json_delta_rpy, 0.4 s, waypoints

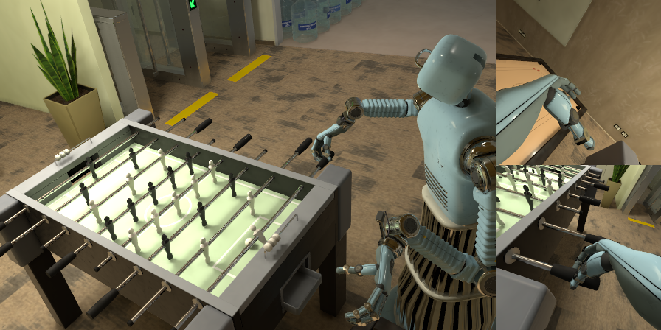R 336 -477 243, 1 54 -84, 68 -62 -39, 25, tips 16 67 127, 25 109 127, 6 109 127, -11 108 123, -28 109 106. L 486 316 401, 95 -15 -29, -10 -98 16, 108, tips 16 -23 126, 25 -155 127, 7 -155 127, -11 -156 122, -28 -156 103. Camera 718 1066 1393, -3 -81 -59, -99 12 -12

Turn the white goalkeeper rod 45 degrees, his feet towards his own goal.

{"right": {"position": {"x": 0.6, "y": -0.6, "z": 0.0}, "rotation": {"roll": 2.5, "pitch": 3.1, "yaw": 0.0}, "grip": 0.10, "thumb": {"thumb_x": 0.4, "thumb_y": 7.5, "thumb_z": -0.8}, "index": {"index_x": -0.5, "index_y": -4.9, "index_z": -0.9}, "middle": {"middle_x": 0.0, "middle_y": -2.6, "middle_z": -0.6}, "ring": {"ring_x": 0.1, "ring_y": -2.5, "ring_z": -1.1}, "little": {"little_x": 0.0, "little_y": -1.4, "little_z": -0.1}}, "left": {"position": {"x": 0.2, "y": -0.2, "z": 0.0}}}
